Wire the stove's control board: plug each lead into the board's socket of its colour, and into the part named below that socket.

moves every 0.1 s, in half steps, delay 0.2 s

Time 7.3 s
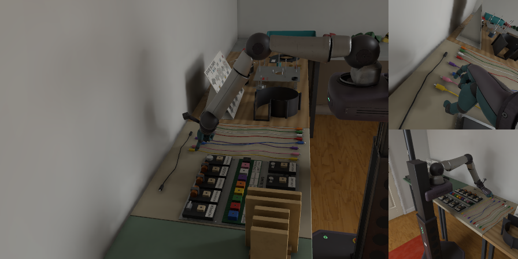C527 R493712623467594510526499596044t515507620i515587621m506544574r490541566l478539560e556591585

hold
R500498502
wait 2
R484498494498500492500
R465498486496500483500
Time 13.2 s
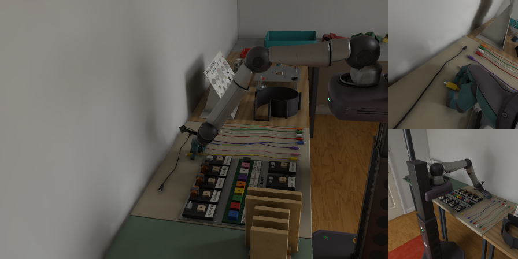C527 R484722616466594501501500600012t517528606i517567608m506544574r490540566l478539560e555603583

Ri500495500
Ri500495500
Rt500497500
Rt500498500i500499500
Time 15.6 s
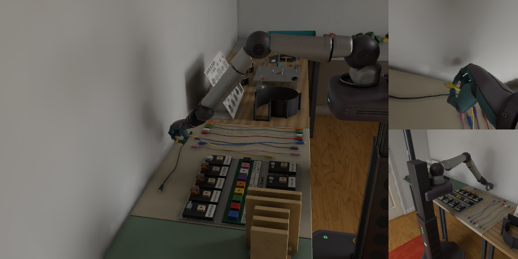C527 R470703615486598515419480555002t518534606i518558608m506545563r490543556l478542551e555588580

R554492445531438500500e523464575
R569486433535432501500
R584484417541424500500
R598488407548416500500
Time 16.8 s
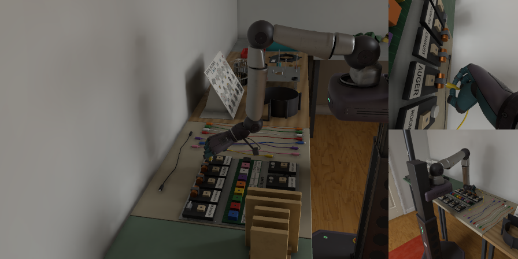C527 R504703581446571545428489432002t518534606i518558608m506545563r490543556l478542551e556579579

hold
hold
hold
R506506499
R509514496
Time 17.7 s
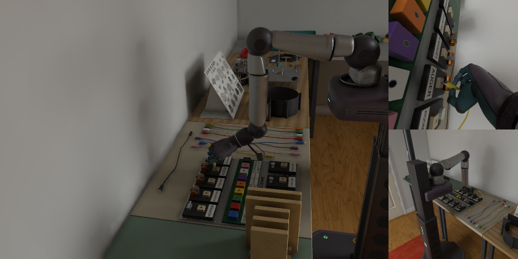C527 R506708579444569545430490430002t518534606i518558608m506545563r490543556l478542551e555584577

R514500490e499502496
R515500486
R514502488
hold
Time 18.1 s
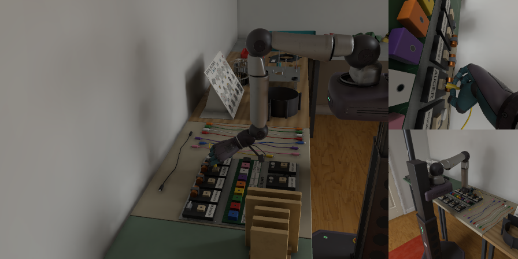C527 R507708578444569545430489430002t517534606i519558608m506545563r490543556l478542551e554585577

hold
Rt502508497
hold
Rt503510495i501489494m500500501l500500501
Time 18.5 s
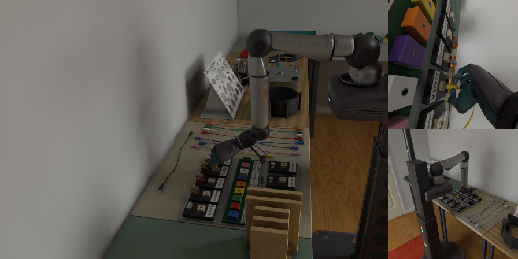C527 R508708577444569546430489430002t516534606i519558608m506545563r490543556l478542551e554585576

R506502500t504519489i503482488r500499501l501500501
Rt505526482i505475481
R506502500
R506504499t505526481i506475480r500501499
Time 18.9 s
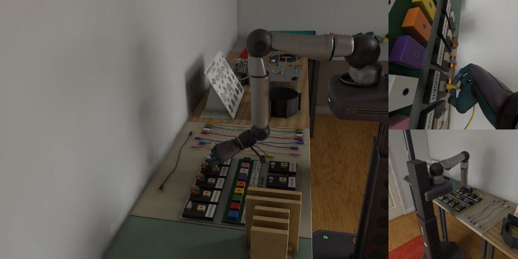C527 R508709577444569546430489430002t516534606i518558608m506545563r490543556l478542551e554586576

R506512499t505527481i506474480m500500499l500500499
R506522499
R506526500502500501500
R506524500505500503500
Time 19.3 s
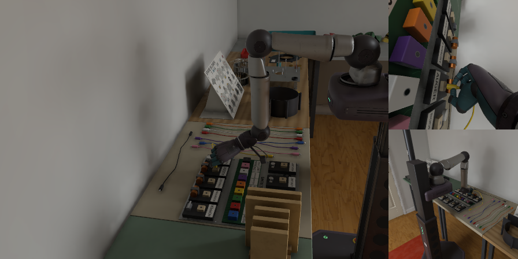C527 R509709577444569546430489430001t515535606i518558609m506545563r490543556l478542551e554586576

R506522500500500498500
R504518501494500491500i507473478
R502512501494500493500
R504512501500500498500
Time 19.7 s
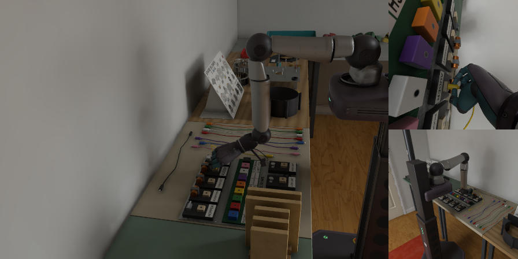C527 R509711576443568546430489429000t513536605i518559609m506545563r490543556l478542551e554589576

R504508501
R504504501
R504502501
R504500501
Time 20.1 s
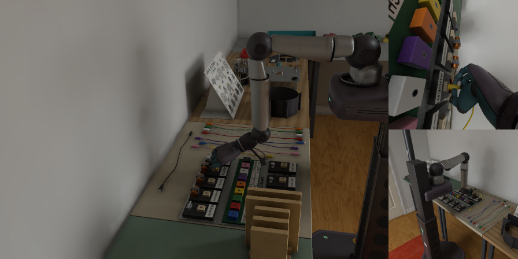C527 R509711576444569545430489430000t513536605i518559609m506545563r490543556l478542551e554588576

hold
hold
hold
Rt507519488i505480485m500500503r500499502l500499501
Rt505504497i502495494m500498507r500499504l501499503
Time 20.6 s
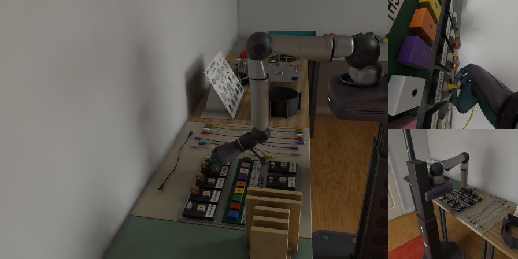C527 R509711576444569545430489430000t514536605i518558609m506545563r490543556l478542551e554588576

Rt504493501i500507498m500500508r500496507l501498507
Rt503491501i499509498m500500506r500498508l501499505
Rt502489502i498509500m500500506r500499507l500499503
Rt500495501i499504501r500501506l500500502
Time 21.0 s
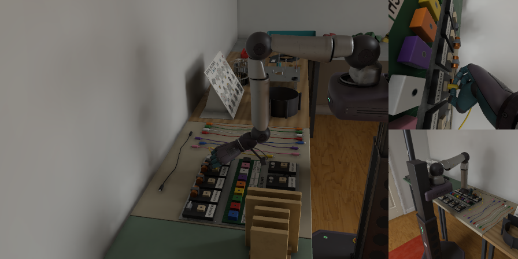C527 R509711576444569545430490430004t517534605i519561607m506544570r490540561l479540555e554588576

Rt500499500m500500504
R500496500i500499500m499501503r500500503l500500502
R505480497i500499500
R513460493495498497500
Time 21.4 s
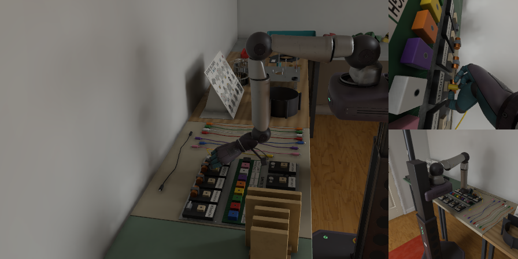C527 R509711576444569545430490430014t518527607i517567608m507543574r490541567l478539558e554588576

R524438490487490491500l501500501
R535426491478482485500m500500499r500500498
R551418499469474477500
R569418511463468470500
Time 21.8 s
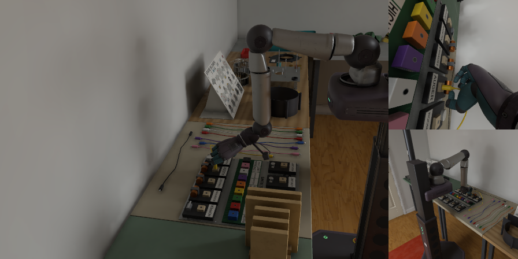C527 R512704574445573541432489428014t518527606i517567608m506544575r490540569l479539559e555582577

R589436535463466462500r500500499e563406593
R606460560464464456500e552436575
R617494586468464446500e536476561
R619520602471466441500e514512548
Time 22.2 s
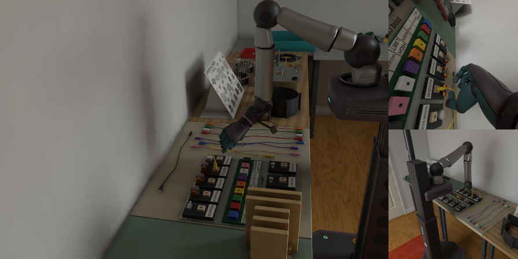C527 R524692576454588515444484419013t517527606i517567608m506544574r490540567l479539560e563564589

R614540607477468434500
R606544601483472432500
R593546590488474431500
R581546576491478434500
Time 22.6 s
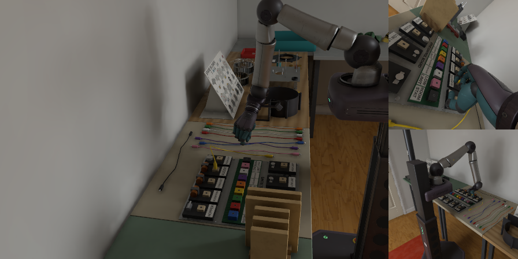C527 R544696591485599492456486411013t517527606i517567608m506544574r490540567l479539560e567563598

R566550555496484443500
R553550536499488455500
R534538520501492471500
hold
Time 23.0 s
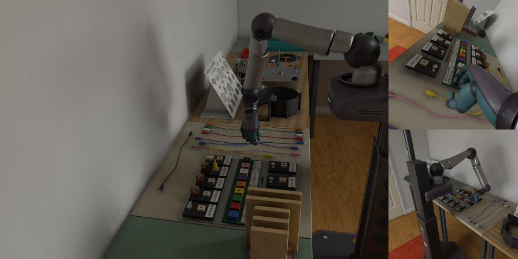C527 R559704603523596488464497407013t517527606i517567608m506544574r490540567l479539560e562576598

hold
R502500500
hold
hold
hold
